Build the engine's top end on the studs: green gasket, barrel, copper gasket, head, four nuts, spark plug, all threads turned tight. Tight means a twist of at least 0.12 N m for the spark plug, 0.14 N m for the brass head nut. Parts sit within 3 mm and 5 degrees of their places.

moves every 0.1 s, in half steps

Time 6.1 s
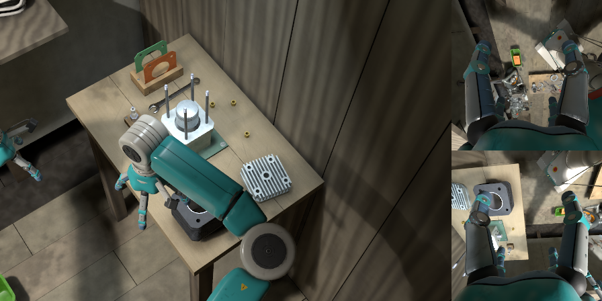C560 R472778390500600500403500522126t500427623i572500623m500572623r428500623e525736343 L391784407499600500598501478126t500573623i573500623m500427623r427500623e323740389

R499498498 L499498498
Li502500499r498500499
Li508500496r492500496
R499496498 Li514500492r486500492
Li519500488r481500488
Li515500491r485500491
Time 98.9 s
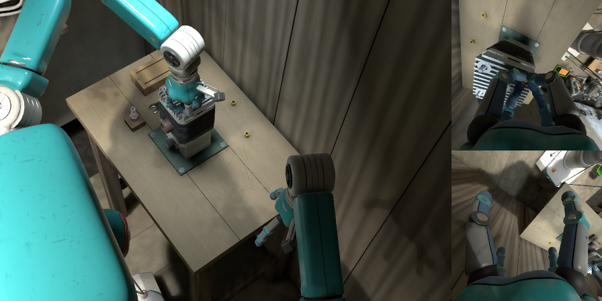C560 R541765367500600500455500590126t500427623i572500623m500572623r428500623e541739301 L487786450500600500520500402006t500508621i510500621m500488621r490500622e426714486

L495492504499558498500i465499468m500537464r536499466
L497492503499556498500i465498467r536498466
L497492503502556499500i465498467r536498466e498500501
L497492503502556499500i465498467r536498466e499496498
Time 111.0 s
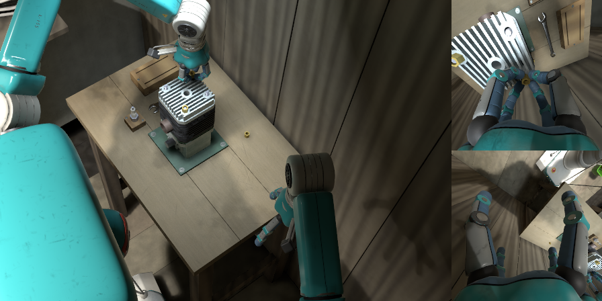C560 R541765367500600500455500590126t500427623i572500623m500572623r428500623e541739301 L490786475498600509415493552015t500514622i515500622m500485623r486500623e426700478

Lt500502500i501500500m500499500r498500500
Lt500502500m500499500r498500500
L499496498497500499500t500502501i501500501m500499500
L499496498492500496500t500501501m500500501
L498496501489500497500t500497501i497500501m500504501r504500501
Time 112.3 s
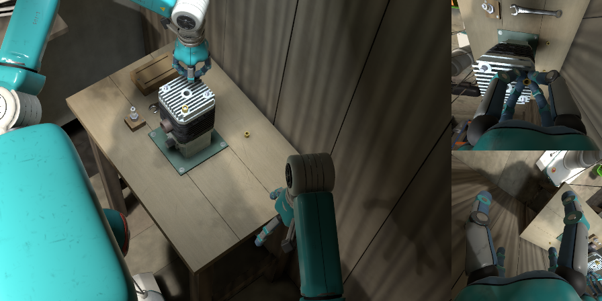C560 R541765367500600500455500590126t500427623i572500623m500572623r428500623e541739301 L490786475500600499514501599009t500511622i511500622m500489623r489500622e421710486

L497496499502620499500i484500491r517500490e497510505
L497496499502622499500t500492496i490500495m500514493r511500494
L497494499500622500500
L497494499500620500500t500492496
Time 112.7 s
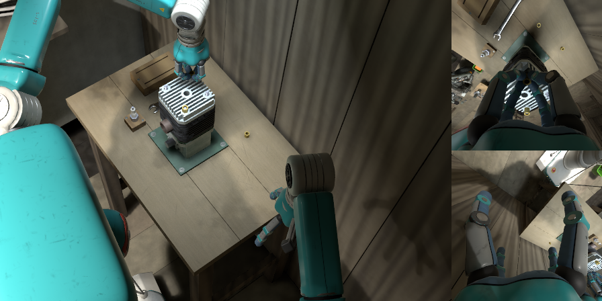C560 R541765367500600500455500590126t500427623i572500623m500572623r428500623e541739301 L490786475499600500586501551010t500512623i511500622m500489623r489500622e421713488

L497496499499620498500t500490494i488500493m500516491r513500492e497508505
L497496499501620497500t500491495i490500495m500514492r511500494
L497496499502620499500t500492495
L497496499502620499500
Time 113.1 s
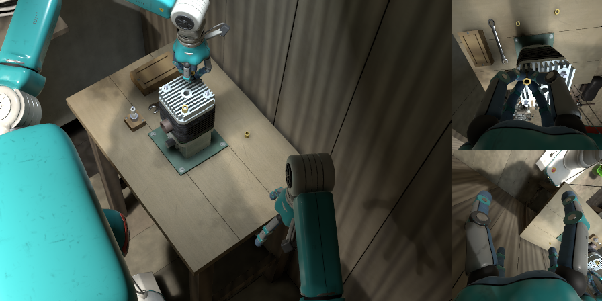C560 R541765367500600500455500590126t500427623i572500623m500572623r428500623e541739301 L490786475500600500594500465010t500512623i511500622m500489623r489500622e421716489

L497496499500620500500t500491495i489500494
L497494499500620500500e499510504
L497494499502620499500
L497496499502622499500e499506503
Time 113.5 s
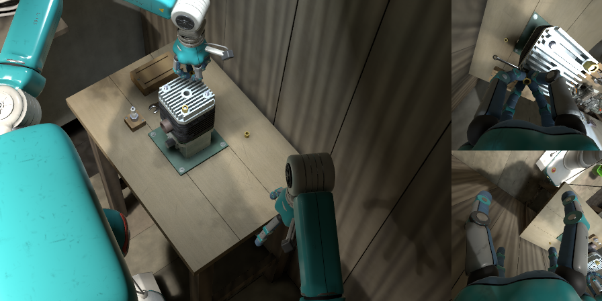C560 R541765367500600500455500590126t500427623i572500623m500572623r428500623e541739301 L490786475500600501531501405010t500512622i511500622m500489623r489500622e420718490

L497496499500620500500
L497494499500620500500i488500493m500515491r511500494
L497494499500620500500t500492496i490500495m500513493r510500495
L497494499502620499500t500496498i495500498m500507497r505500498e499506503
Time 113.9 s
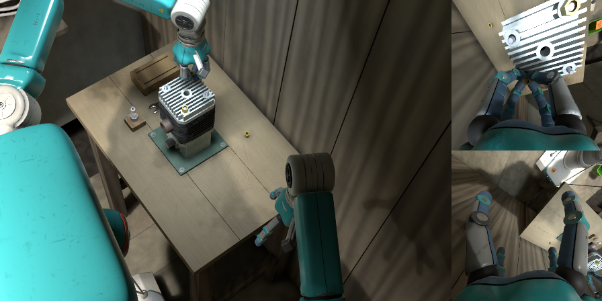C560 R541765367500600500455500590126t500427623i572500623m500572623r428500623e541739301 L490786475500600500445500417010t500512622i511500622m500489623r489500622e420721491

L497494499501620497500t500501500i501500500m500499500r499500500
L497494499500558500500t500502500i502500500m500498500r498500500
L497496499498462501500t500503500i503500500m500498500r497500500
L497498499498400501500t500503500m500498500e501488496
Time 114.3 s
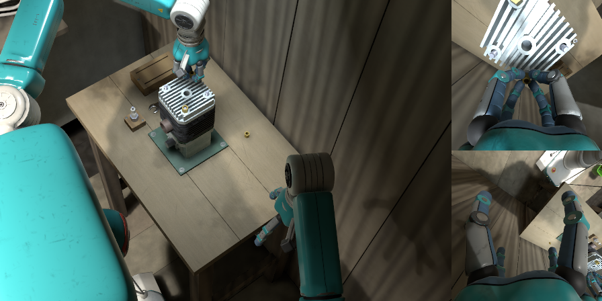C560 R541765367500600500455500590126t500427623i572500623m500572623r428500623e541739301 L490785475500600500420500441014t500514623i513500623m500486623r487500623e420722492

L497498499500382500500t500501500i502500500m500498500r498500500
L497496499500380500500
L498498501500380500500t500501500i501500500m500498500r499500500
L500498500498380501500i502500500r498500500e503488495
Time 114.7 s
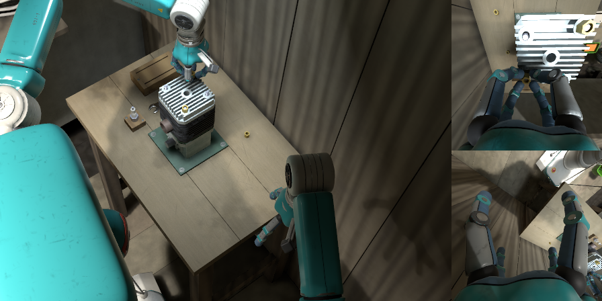C560 R541765367500600500455500590126t500427623i572500623m500572623r428500623e541739301 L489785475500600500495500400018t500515623i515500623m500484623r485500623e420719491

L499498498498380501500
L497496499500380500500
L497498499500380500500e502486493
L497498499500380500500
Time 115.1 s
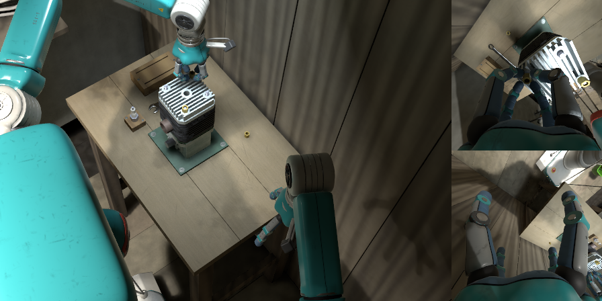C560 R541765367500600500455500590126t500427623i572500623m500572623r428500623e541739301 L490786475500600500575500434020t500516623i517500623m500483624r483500623e420717490

L499496498500380500500
L497496499498380501500t500501500
L498496501498380501500e502486493
L498498501500380500500
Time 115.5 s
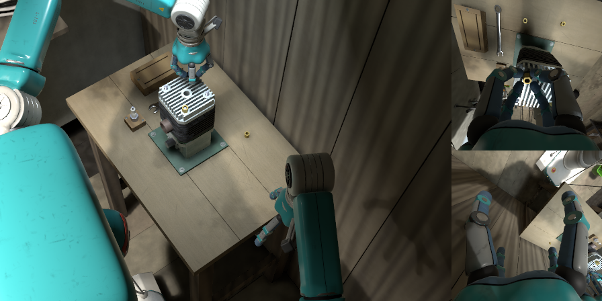C560 R541765367500600500455500590126t500427623i572500623m500572623r428500623e541739301 L489785475499600500599501517020t500517623i517500623m500483624r483500623e421714488

L499496498500380500500
L497498499500380500500e503484491
L498498501500380500500
L499496498498380501500
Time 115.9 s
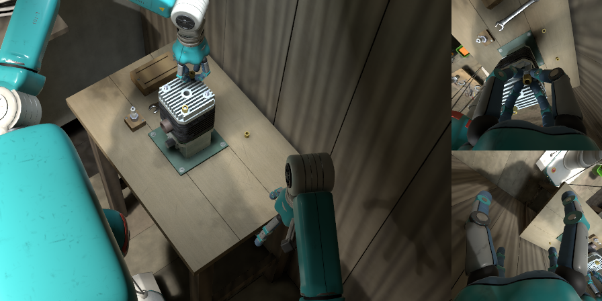C560 R541765367500600500455500590126t500427623i572500623m500572623r428500623e541739301 L489786475500600500549500587021t500517623i517500623m500483624r483500623e421711487

L499496498498380501500
L498498501500380500500e505482488
L497496499500380500500m500502499
L499496498500380500500t500496500i496500500m500506499r504500500
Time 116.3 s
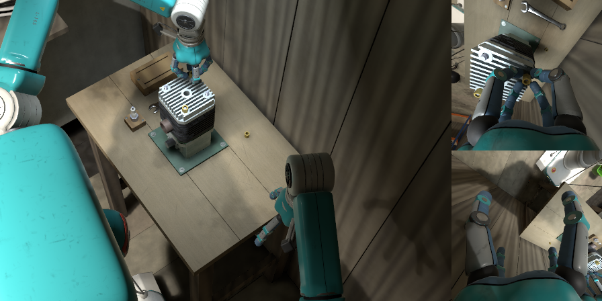C560 R541765367500600500455500590126t500427623i572500623m500572623r428500623e541739301 L490785475500600500462500593020t500517623i517500623m500483623r483500623e422707484

L497498499498380501500
L498498501500442500500t500496500i496500500m500504500r504500500
L498496501500538500500t500496500i496500500m500499500r504500500
L497498499500600500500t500497499i495500498m500506497r505500498e499512509
